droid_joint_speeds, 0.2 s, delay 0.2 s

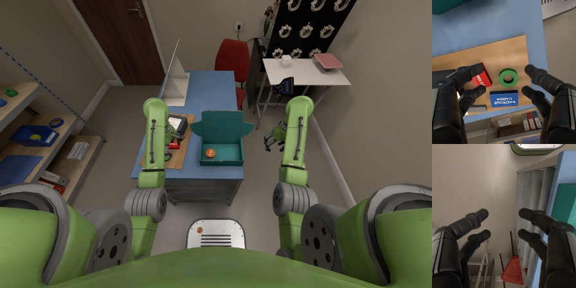R joints 13 -21 88 47 62 -150 -42, 474 -287 971, 0 0 -100, -1 100 0, 43, tips 18 -30 146, 18 30 146, -18 30 146, -18 -30 146. L joints 2 -23 85 52 59 -150 38, 474 223 960, 0 5 -100, -93 36 2, 59, tips 19 37 147, 18 -38 147, -18 -37 146, -18 37 146. Torso joints 739. Base. Head 0 57. Camera 103 0 1572, 54 0 -84, 0 -100 0

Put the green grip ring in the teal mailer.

[0.00, 0.00, -0.04, 0.03, -0.02, 0.03, -0.02, 0.66, 0.000, 0.000, 0.000, 0.000, 0.000, 0.000, 0.000, 0.000, 0.000, 0.000, 0.000, 0.000, 0.23, 0.12, -0.09, -0.05, 0.09, 0.01, -0.88, 0.53, 0.000, 0.000, 0.000, 0.000, 0.000, 0.000, 0.000, 0.000, 0.000, 0.000, 0.000, 0.000, 0.011, 0.000, 0.000, 0.00, 0.00, 0.00]
